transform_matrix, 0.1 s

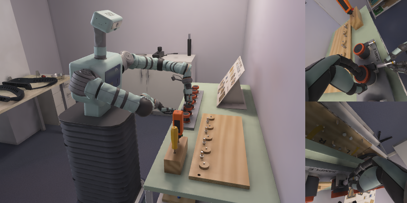R 409 182 45, 100 7 -1, -5 64 -77, 3, tips 13 29 104, 20 46 105, 5 44 105. L 483 215 98, -8 13 -99, -49 86 16, 30, tips 13 -18 105, 20 -61 106, 5 -61 105. Base. Camera 681 -1055 661, -29 87 -40, 95 29 -5
right matrix: 0.046 -0.054 0.997 0.409 -0.766 0.639 0.070 0.182 -0.641 -0.768 -0.012 0.045; gripper: 0.003; thumb: 0.013 0.029 0.104; index: 0.020 0.046 0.105; middle: 0.005 0.044 0.105
left matrix: -0.866 -0.493 -0.081 0.483 -0.500 0.856 0.134 0.215 0.003 0.156 -0.988 0.098; gripper: 0.030; thumb: 0.013 -0.018 0.105; index: 0.020 -0.061 0.106; middle: 0.005 -0.061 0.105
base: 0.000 0.000 0.000

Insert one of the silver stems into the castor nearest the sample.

right matrix: 0.046 -0.056 0.997 0.415 -0.767 0.637 0.072 0.182 -0.640 -0.769 -0.014 0.045; gripper: 0.000; thumb: 0.012 0.036 0.102; index: 0.019 0.043 0.104; middle: 0.005 0.040 0.103
left matrix: -0.866 -0.493 -0.081 0.484 -0.500 0.855 0.135 0.215 0.002 0.158 -0.987 0.095; index: 0.020 -0.060 0.105; middle: 0.006 -0.061 0.105
